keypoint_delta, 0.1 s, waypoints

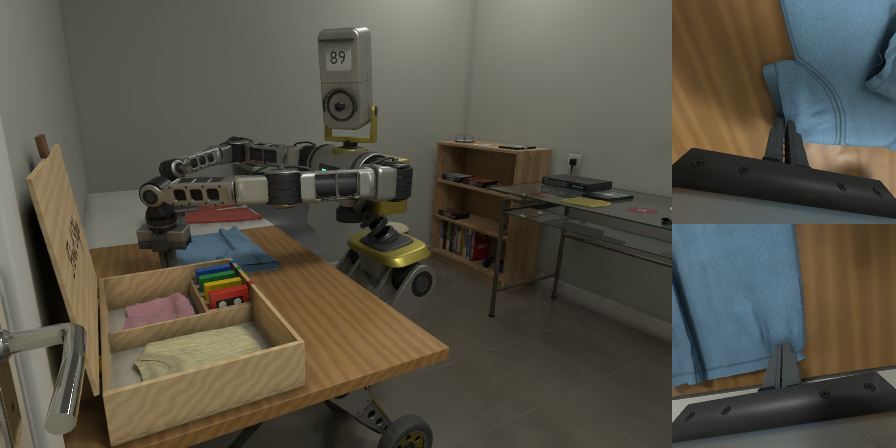R -477 407 1301, 12 97 -21, -86 0 -50, 0. L -407 408 1012, 0 99 14, 100 1 -2, 4. Base. Camera 423, 0 27 96, 100 -1 0

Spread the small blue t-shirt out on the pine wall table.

R499496499506500504498500500 L500506500498500501507500500
